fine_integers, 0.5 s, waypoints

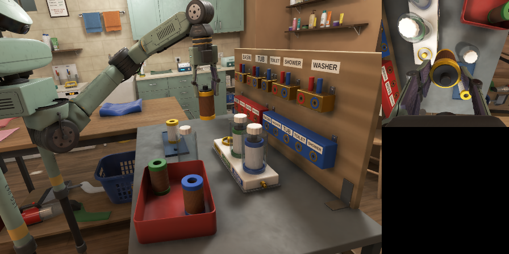R 738 23 269, 1 0 -100, -99 -11 -1, 54. Base. Camera 597 -746 435, 9 93 -35, 99 -13 -9
73812,2261,26878,-23366,20858,-56,5370,0,0,0

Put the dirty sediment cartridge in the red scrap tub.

64630,-9679,25226,-21437,22944,-1,4897,-13,1,0
